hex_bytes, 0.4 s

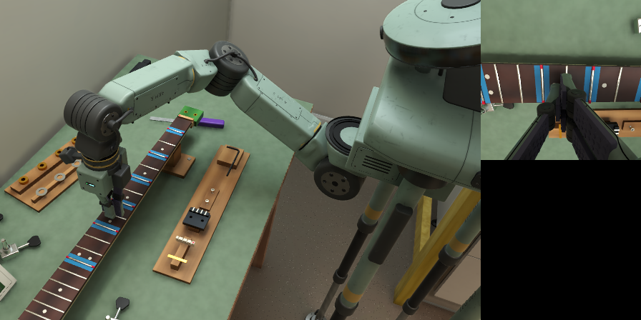R -196 723 556, 0 100 0, 34 0 94, 0. Base. Camera 1750, 6 71 70, 100 -9 0

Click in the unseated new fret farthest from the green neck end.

7F99B386C800800800FFC800800800
